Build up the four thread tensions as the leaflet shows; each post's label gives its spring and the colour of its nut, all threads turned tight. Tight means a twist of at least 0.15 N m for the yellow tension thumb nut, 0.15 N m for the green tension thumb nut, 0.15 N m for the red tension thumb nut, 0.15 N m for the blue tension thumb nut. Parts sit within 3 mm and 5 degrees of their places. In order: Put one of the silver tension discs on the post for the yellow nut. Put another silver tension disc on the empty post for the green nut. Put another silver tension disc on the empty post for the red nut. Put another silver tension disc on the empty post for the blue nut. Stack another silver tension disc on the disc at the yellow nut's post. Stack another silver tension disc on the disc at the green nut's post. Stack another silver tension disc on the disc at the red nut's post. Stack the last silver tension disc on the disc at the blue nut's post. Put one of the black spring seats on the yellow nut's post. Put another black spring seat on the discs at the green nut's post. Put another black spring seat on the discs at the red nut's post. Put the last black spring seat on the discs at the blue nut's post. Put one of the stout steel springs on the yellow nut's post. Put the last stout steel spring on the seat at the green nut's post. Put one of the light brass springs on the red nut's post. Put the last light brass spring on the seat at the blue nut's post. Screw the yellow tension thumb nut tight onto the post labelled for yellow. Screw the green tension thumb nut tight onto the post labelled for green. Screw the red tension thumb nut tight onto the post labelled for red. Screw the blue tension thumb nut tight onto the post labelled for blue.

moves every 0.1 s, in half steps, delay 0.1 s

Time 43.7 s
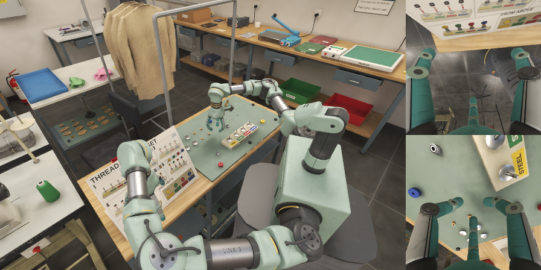C542 R507694483501600500473500404043t500470647i526515647m474515646e574638495 L448665350500600500536500593142t500582647i571459647m429459647e474618286

R372522448
R386526454
R409532461
R441534474501502502500
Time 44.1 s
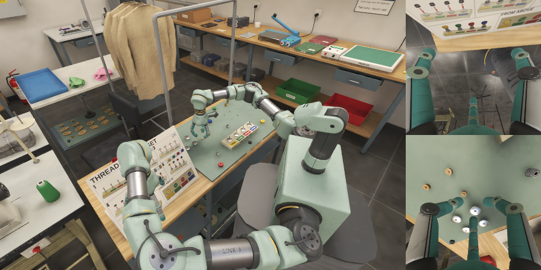C542 R487698475501600500473500404043t500470647i526515647m474515646e554640488 L448665350500600500536500593142t500582647i571459647m429459647e475618286

R469534485
R489524495
R497514497
hold
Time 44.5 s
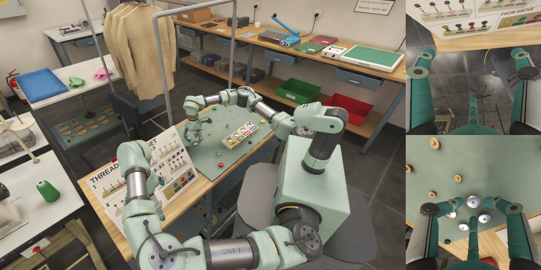C542 R481704473500600500473500404043t500470647i526515647m474515646e551643486 L448665350500600500536500593142t500582647i571459647m429459647e475617285

hold
hold
R502504499
R502512499
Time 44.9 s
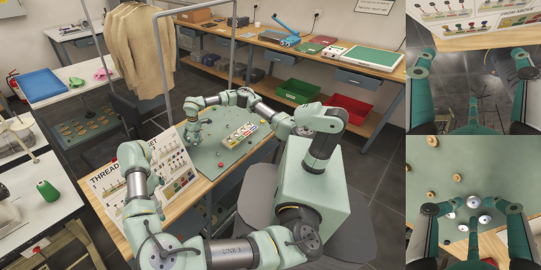C542 R481704473500600500473500404043t500470647i526515647m474515646e550643486 L448665350500600500536500593142t500582647i571459647m429459647e475617285

R502520501
R502524501
R502520501
R502514499t500505500i496498500m503498500
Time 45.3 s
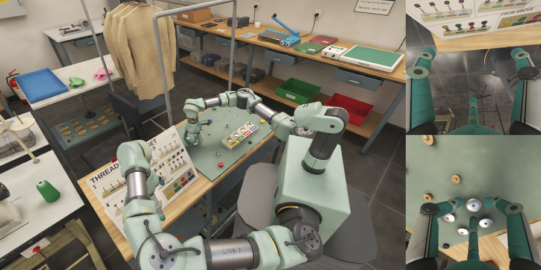C542 R481708473500600500472500404043t500470647i526515647m474515646e550645486 L448665350500600500536500593142t500582647i571459647m429459647e475618286

R502506499500498500500t500509500i493496500m507496500
R502502499500496500500t500504499i495497499m505497499
Rt500503500i498499500m502499500
Rt500504500i496498500m504498500
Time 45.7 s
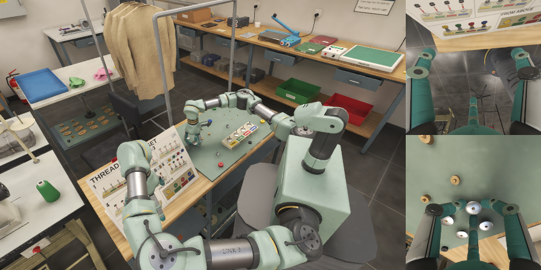C542 R481709473500600500474500403031t500476646i521512646m480512646e550646486 L448665350500600500536500593142t500582647i571459647m429459647e475618286

hold
Rt500504500i498499500m504498500
Rt500502499i496498498m502499499
Rt500506497i492495496m506496497
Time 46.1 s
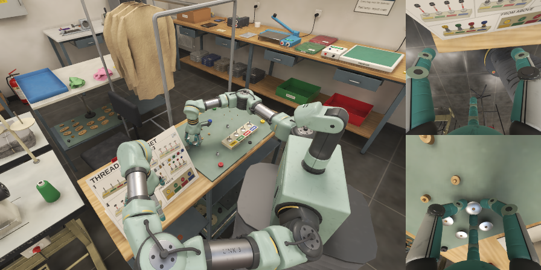C542 R481709473500600500474500403028t500479647i520512647m482511647e550646486 L448665350500600500536500593142t500582647i571459647m429459647e475618286

Rt500504498i494496497m504497498
Rt500504498
R502492499
R502486499
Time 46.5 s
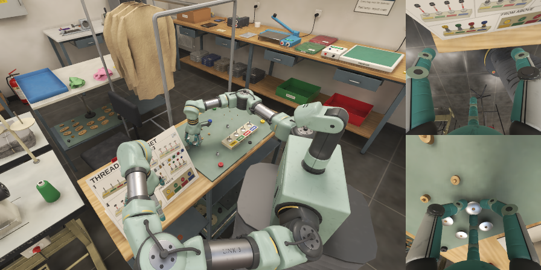C542 R481709473500600500474500403027t500479646i519511646m482511646e550646486 L448665350500600500536500593142t500582647i571459647m429459647e475618286

R504470499
R509446498
R532430497
R570424497
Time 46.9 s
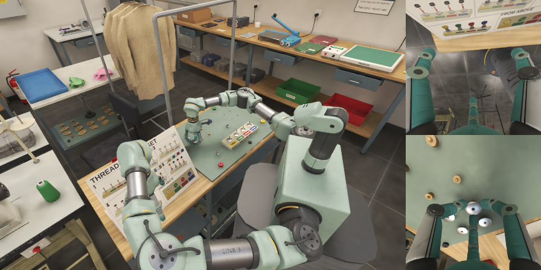C542 R482703473500600500474500403027t500479646i519511646m482510646e552642486 L448665350500600500536500593142t500582647i571459647m429459647e475618286

R605434497
R630444498500502500500
R638452497t500505498i495495498m504498498
R640456497t500506498i494495497m505497497e617482534
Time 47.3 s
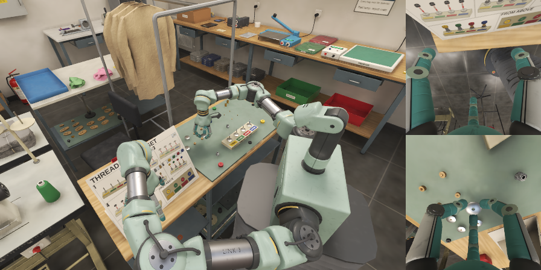C542 R500693473499600501474500404027t500479646i519511646m482511646e568638493 L448665350500600500536500593142t500582647i571459647m429459647e475618285

R638458497i493494497m506496497
R635462496499502498500
R623474494
R604494495i493495497
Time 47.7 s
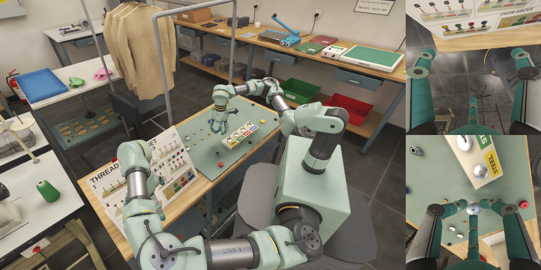C542 R522687472499600500473500404026t500479647i519510646m483510646e588636498 L448665350500600500536500593142t500582647i571459647m429459647e475618286

R576512497
R544522498i494496497m504497498
R521522498t500505498i495497498m502498499
R507516498
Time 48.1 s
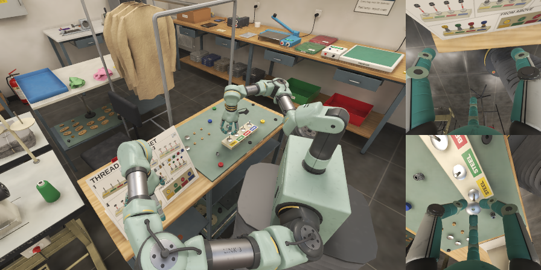C542 R532690472500600500473500404026t500479647i519511646m482510646e596639498 L448665350500600500536500593142t500582647i571459647m429459647e474618286

Rm503498499
hold
hold
hold
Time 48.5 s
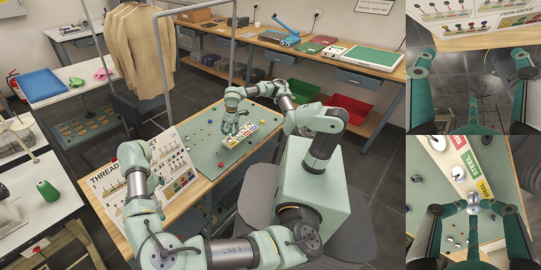C542 R532692472500600500473500404027t500479646i519511646m482511646e597639498 L448665350500600500536500593142t500582647i571459647m429459647e474618286

R501500498
R501504496
R501506496
R503508497
hold
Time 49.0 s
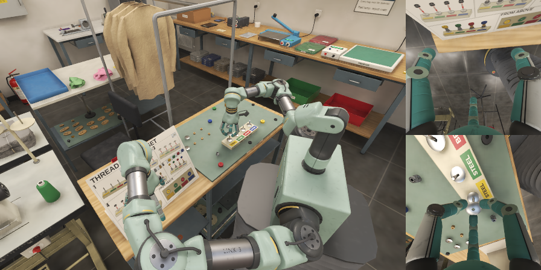C542 R532693472500600500473500404027t500479646i519511646m482511646e597640499 L448665350500600500536500593142t500582647i571459647m429459647e474618286

R502504499
hold
R501500498
hold
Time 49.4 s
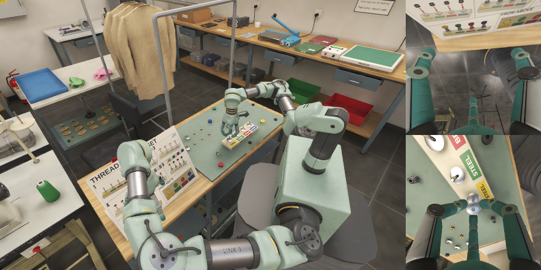C542 R532694472500600500473500404027t500479646i519511646m482511646e597640499 L448665350500600500536500593142t500582647i571459647m429459647e474618286

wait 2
R501504498
R501514498
R502524499
R503528497
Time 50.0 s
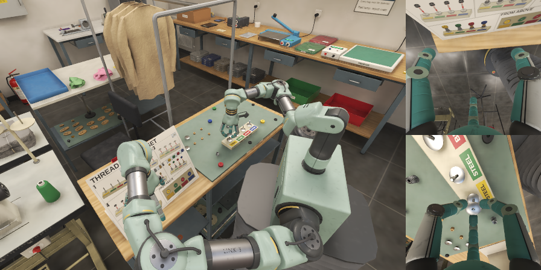C542 R532696472500600500473500404027t500479646i519511646m482511646e597641499 L448665350500600500536500593142t500582647i571459647m429459647e474618286

R503530497i496495498
R501528498
R501526498
R501518498
